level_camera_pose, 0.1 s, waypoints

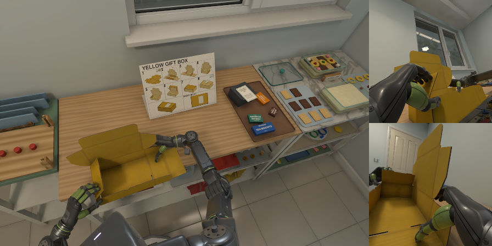R -107 933 468, -67 62 -40, -74 -61 28, 96, tips 19 -10 122, 21 99 126, 4 106 125, -12 107 122, -28 105 102. L -282 884 247, 68 31 66, 6 88 -47, 50, tips 18 -19 125, 20 -83 126, 4 -84 125, -12 -85 122, -27 -87 109. Base. Camera 980, 6 82 58, 100 -7 0
R473733367433562460426439528096t500500500i500500500m500500500r500500500l500500500 L430721312568531566506588453050t500500500i500500500m500500500r500500500l500500500 B500500500

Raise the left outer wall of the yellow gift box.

R473735366431561461428437528096t489495498i501498501 L430721312568532566505588452067t497512500i500495500m500495500r500494500l500494498
